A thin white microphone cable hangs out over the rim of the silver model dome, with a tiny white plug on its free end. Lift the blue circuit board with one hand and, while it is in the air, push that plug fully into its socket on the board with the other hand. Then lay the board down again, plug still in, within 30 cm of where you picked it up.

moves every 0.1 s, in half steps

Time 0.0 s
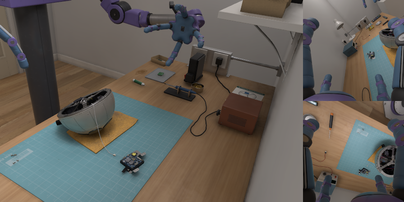C530 R399564385500600500578500563196t500390679i609500679m500609679r391500679 L524563486458507410409493542195t500610679i610500679m500390679r390500679

hold
Ri503500499r497500499
Ri513500494r487500494
Ri523500489r477500489
Ri526500486r474500486
Ri521500486r479500486
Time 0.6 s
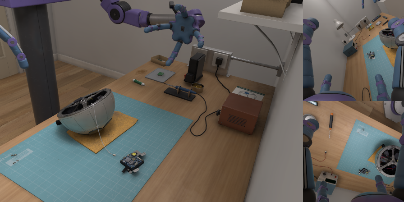C530 R399564385500600500578500563196t500390679i636500666m500609679r364500666 L524563486458507410409493542195t500610679i610500679m500390679r390500679

Ri513500489r487500489
Ri505500496r495500496
Ri507500494r493500494
Rt500501500m500499500
R504510504504500496500t500512500m500488500
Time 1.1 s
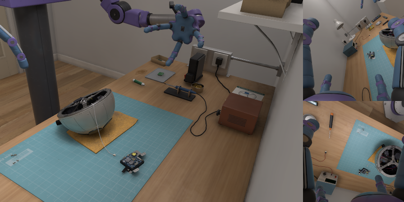C530 R399565385500600500578500563196t500392679i645500658m500608679r355500658 L524563486458507410409493542195t500610679i610500679m500390679r390500679

R511526511509500489500t500512500
R519540519517500483500t500510499m500489499
R525548525521500477500t500506500m500490500
R529552526523500473500t500505500m500489500
R532552528522502471500t500505500m500488500
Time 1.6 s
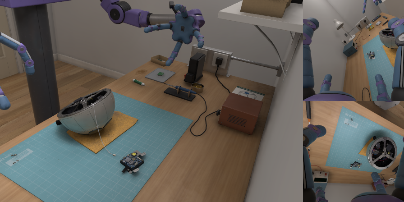C530 R405576392519597517575474561161t500407679i646500658m500588679r354500658 L524563486458507410409493542195t500610679i610500679m500390679r390500679

R536548530522504471500t500507500m500489500
R538544530522504471500t500508500m500489500
R538540528520506469500t500508500m500488500
R541534526520506467500t500508500m500488500
R543528526520508467500t500508500m500488500
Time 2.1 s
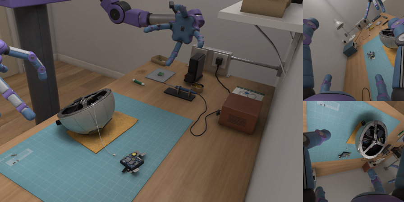C530 R416586400545582534566443549131t500420679i646500657m500570679r354500657 L524563486458507410409493542195t500610679i610500679m500390679r390500679

R543522522518510469500t500508500m500488500
R545516518516512467500t500508500m500488500
R545512514514514467500t500508500m500488500
R545510512514514467500t500511500m500488500
R547504510514514467500t500512500m500487499
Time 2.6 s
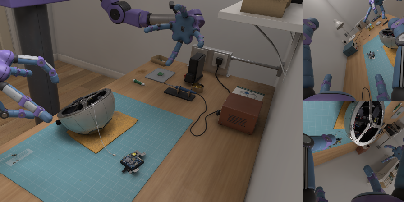C530 R429589405570560539550420532098t500435679i646500657m500552679r354500657 L524564486458507410409493542195t500610679i610500679m500390679r390500679

R546500504512518467500t500512500m500487494
R544496500512520469500t500512500m500488489
R544494496510520469500t500512500m500494493
R544490492510520469500t500513496m500496494
R541488488510522471500t500513491
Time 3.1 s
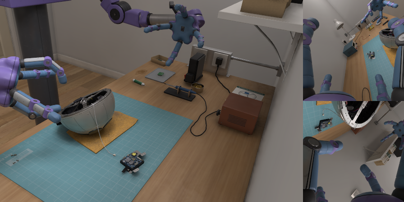C530 R442586404589533530530406515063t500455677i646500657m500537668r354500657 L524563486458507410409493542195t500610679i610500679m500390679r390500679

R541486482510524471500
R539486478511526473500t500501503i499500501m500495498r501500501
R537486474511528473500t500500499i499500500m500501500r501500500
R534486470509530475500t500503496m500499499
R534488466509530477500t500507494i498500501m500495498r502500501
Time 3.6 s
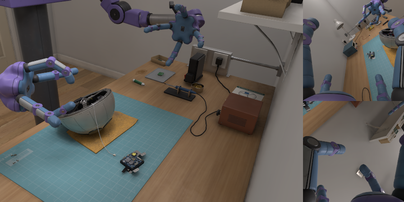C530 R452581397599509509509400501053t500463670i641500662m500535666r359500662 L524563486458507410409493542195t500610679i610500679m500390679r390500679

R532488462511530479500t500501497i503500497m500501501r497500497
R530490460511532481500i503500498r497500498
R528494456511534483500t500498499i503500498r497500498
R526498455513534485500i505500496r495500496
R526504455513534489500i504500496m500501500r496500496
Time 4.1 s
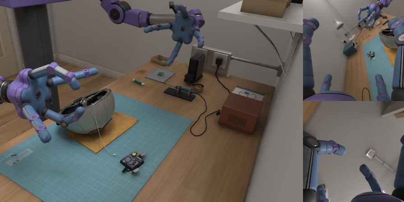C530 R460579385598494481492401490054t500463667i643500660m500536667r357500660 L524563486458507410409493542195t500610679i610500679m500390679r390500679

R526508455514536491500
R526514455516536495500
R526522457520534499500
R526526461520532501500
R526530467520530505500
